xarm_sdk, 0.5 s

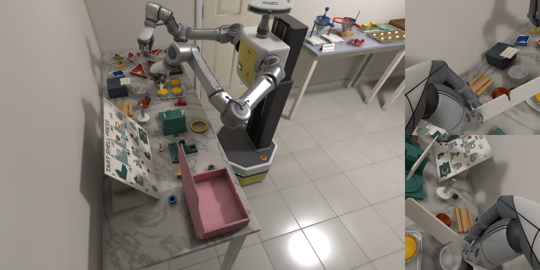R 677 -171 1049, 7 -6 -100, 63 78 0, 0, tips 17 44 134, 26 59 135, 6 59 136, -11 47 60. L 651 128 1051, -10 -24 -97, -92 40 0, 0, tips 17 -44 134, 25 -60 135, 7 -59 134, -11 -47 60. Base. Camera 756 1098 1680, -22 -65 -73, -96 29 3
right.set_servo_cartesian([677.4, -170.6, 1048.9, 179.9, 5.3, 141.3])
right.set_gripper_position(0)
right.move_thumb(17.4, 43.7, 134.3)
right.move_index(25.6, 58.5, 135.3)
right.move_middle(6.5, 58.7, 135.7)
right.move_ring(-10.7, 47.0, 60.1)
left.set_servo_cartesian([650.9, 128.1, 1050.9, -180.0, -15.0, -113.7])
left.set_gripper_position(0)
left.move_thumb(17.5, -44.1, 134.1)
left.move_index(25.5, -59.5, 135.1)
left.move_middle(6.6, -58.5, 134.4)
left.move_ring(-10.7, -47.0, 60.1)
base.move(0.0, 0.0, 0.0)

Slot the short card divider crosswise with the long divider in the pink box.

right.set_servo_cartesian([676.8, -167.2, 1049.3, 180.0, 5.4, 141.3])
right.move_thumb(16.9, 53.6, 130.7)
right.move_index(24.3, 52.7, 133.1)
right.move_middle(6.1, 54.1, 133.3)
right.move_ring(-10.7, 46.4, 60.2)
left.set_servo_cartesian([650.3, 130.1, 1050.6, -180.1, -14.9, -113.7])
left.move_thumb(15.5, -53.2, 131.1)
left.move_index(24.5, -55.2, 133.5)
left.move_middle(6.2, -54.3, 132.5)
left.move_ring(-10.7, -46.3, 60.5)
base.move(-12.4, 76.3, 3.9)
